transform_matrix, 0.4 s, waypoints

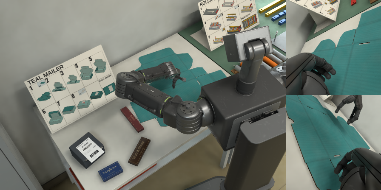R 333 -174 30, 8 6 -99, 82 56 10, 19, tips 14 17 91, 14 61 91, 5 36 63, -9 34 56, -18 33 50. L 518 28 70, 0 1 -100, -73 68 1, 57, tips 13 -4 105, 18 -74 106, 3 -74 105, -10 -75 102, -24 -76 91. Base. Camera -549 598 1391, 61 -22 -76, -39 -92 -5
right matrix: -0.560 0.824 0.083 0.333 0.828 0.557 0.063 -0.174 0.006 0.104 -0.995 0.030; gripper: 0.019; thumb: 0.014 0.017 0.091; index: 0.014 0.061 0.091; middle: 0.005 0.036 0.063; ring: -0.009 0.034 0.056; little: -0.018 0.033 0.050
left matrix: -0.679 -0.734 -0.002 0.518 -0.734 0.679 0.005 0.028 -0.002 0.005 -1.000 0.070; gripper: 0.057; thumb: 0.013 -0.004 0.105; index: 0.018 -0.074 0.106; middle: 0.003 -0.074 0.105; ring: -0.010 -0.075 0.102; little: -0.024 -0.076 0.091
base: 0.000 0.000 0.000

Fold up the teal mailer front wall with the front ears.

right matrix: -0.559 0.825 0.083 0.333 0.829 0.556 0.061 -0.174 0.004 0.103 -0.995 0.030; middle: 0.005 0.037 0.063; little: -0.017 0.033 0.050
left matrix: -0.704 -0.710 -0.001 0.517 -0.710 0.704 -0.003 0.027 0.002 -0.001 -1.000 0.058; gripper: 0.058; index: 0.018 -0.074 0.105; middle: 0.003 -0.075 0.105
